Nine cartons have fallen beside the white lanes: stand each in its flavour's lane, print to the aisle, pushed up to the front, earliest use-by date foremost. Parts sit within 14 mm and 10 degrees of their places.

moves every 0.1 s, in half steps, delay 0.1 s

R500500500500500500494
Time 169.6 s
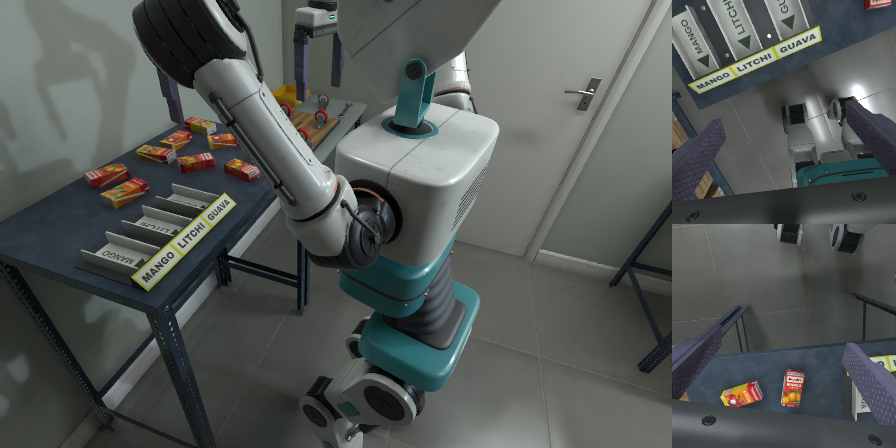C537 R497571471500600500447500415128e565520499 L447567420500600500553500585128e470519351

R490506502499506502500
R475516508496516505489
R456528512492528509500
R438538518488540514483
R428544520486546517500e481526529
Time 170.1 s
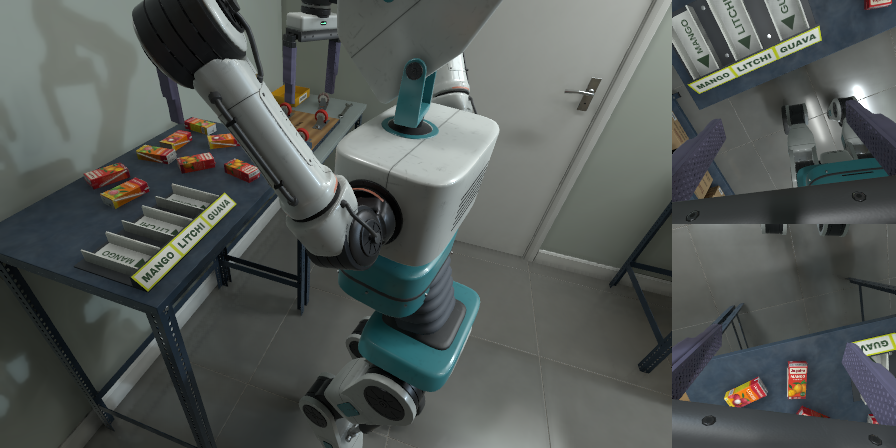C537 R490576473495600496434494425128e564522500 L447567420500600500553500585128e470519351

R424546522484548516478
R424546522483548514500
R424544522481548513494
R424544522478548513500e480518514
R424546522477546512495e480518512
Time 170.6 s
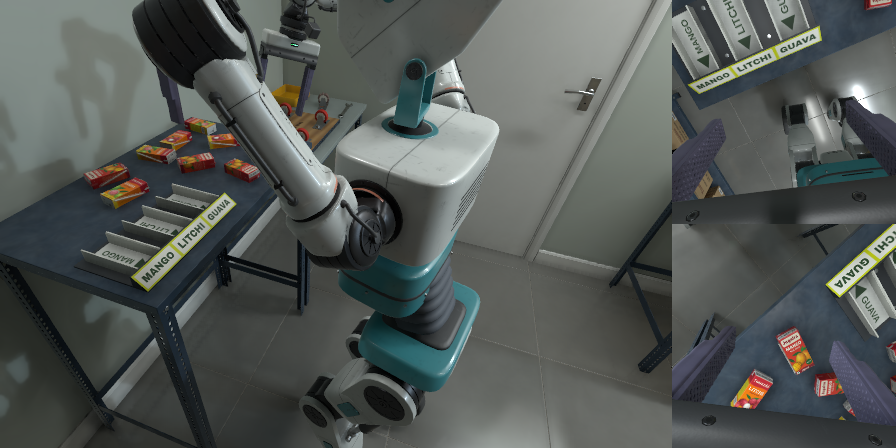C537 R467590480476596485408473470100e556529507 L447567420500600500553500585128e470519351

R425546520475546511500
R424544519475546511494
R424544522474544509500
R424544522471544510495
R424544522469542508500e467550524
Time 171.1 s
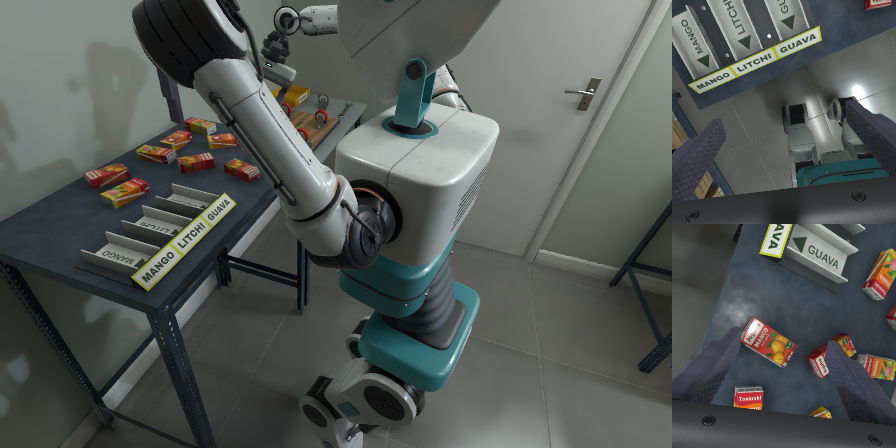C537 R446603486460588475409464520084e547537511 L447567420500600500553500585128e470519351

R424542522468542507494
R425544523466542506500
R425544520465540504495
R425544520463538503500
R424544522463536503500
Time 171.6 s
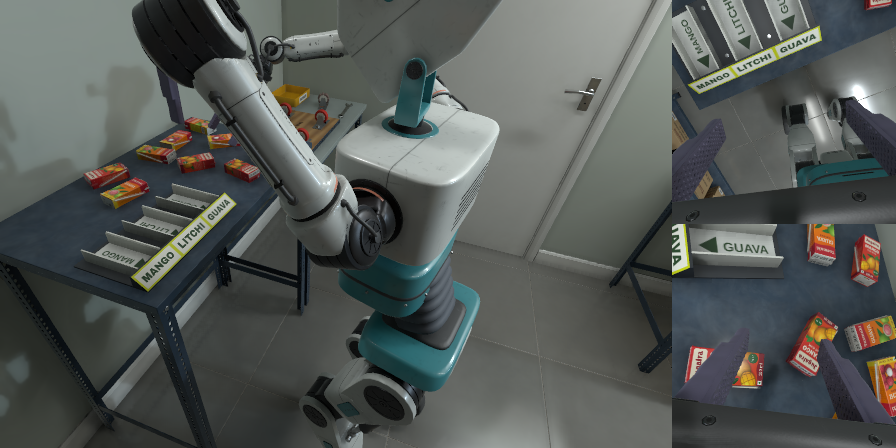C537 R425615492446577466426476563073e536553514 L447567420500600500553500585128e470519351

R427544522463534503500
R431544520462532502500
R442538516467526501500
R461528512479518500500
R479514506489510501500
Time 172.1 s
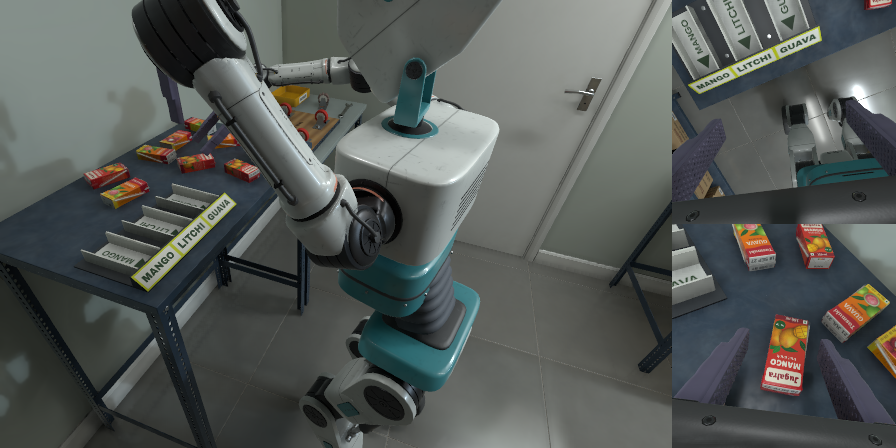C537 R408627497436565460446499584073e525571512 L447567420500600500553500585128e470519351

R492504501
hold
hold
R502504501
R502520501
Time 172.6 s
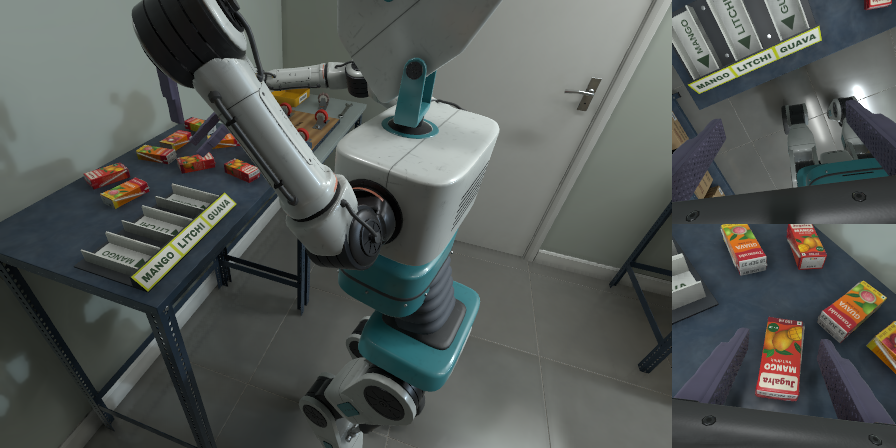C537 R407627497435564460448500585073e524572512 L447567420500600500553500585128e470519351

R499536502
R499540502
R500538500
R500528500
R500522500
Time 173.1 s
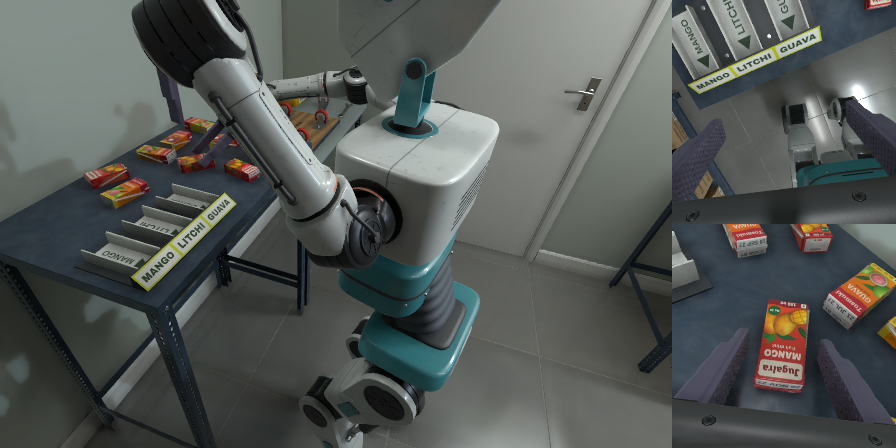C537 R407637497435564460448500585073e523578512 L447567420500600500553500585128e470519351

R498514499
R500508500500500500474
R500502500
hold
hold
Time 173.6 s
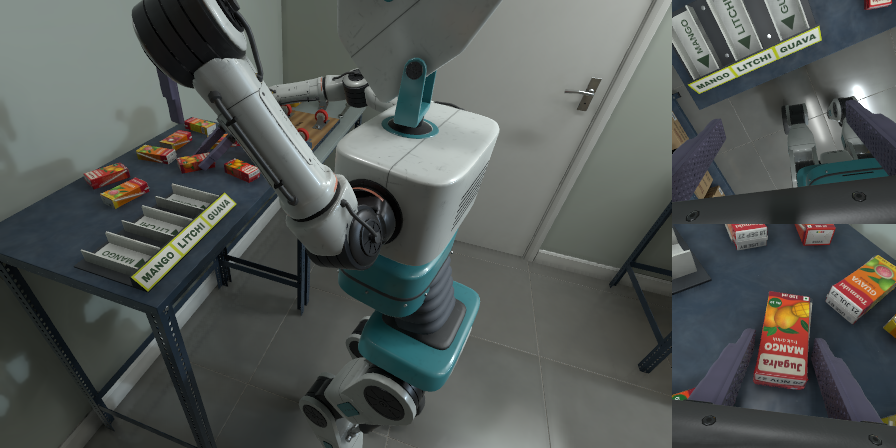C537 R407639497435564460448500585050e523579512 L447567420500600500553500585128e470519351

hold
hold
R502476501503500500500e501474498
R503452503507500501500
R508440509524494502500
R517444520543488502500
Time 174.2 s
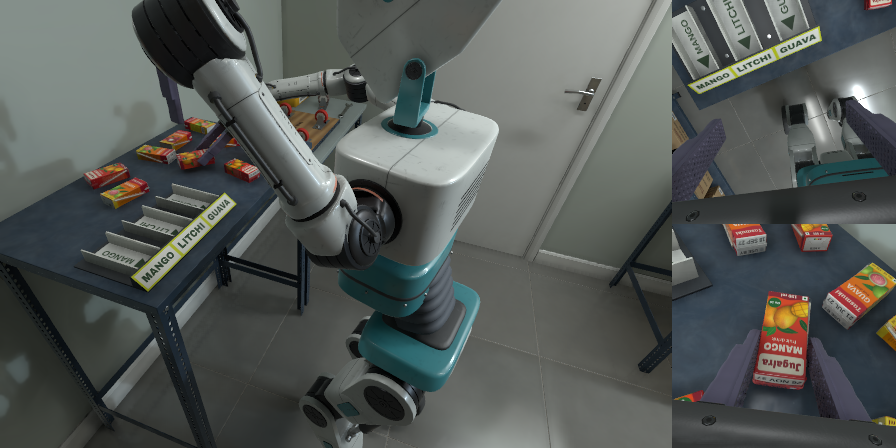C537 R407633498435566463447496585049e525571512 L447567420500600500553500585128e470519351

R521452525551484501500
R522464527552482497500
R521472525553482493500e507452482
R522474527553480493500e506466490
R522476527553478490500e504470485
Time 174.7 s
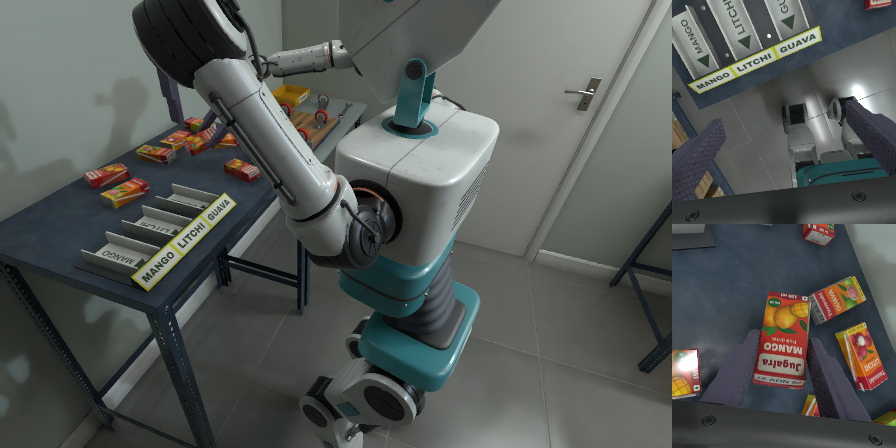C537 R413622505440580489434459563049e528555508 L447567420500600500553500585128e470519351

R522474527553478487500e498472480
R522474524550478484500e495474478
R522474527550478482500e494480479
R525476526548478478500e490484478
R525474526546478476500
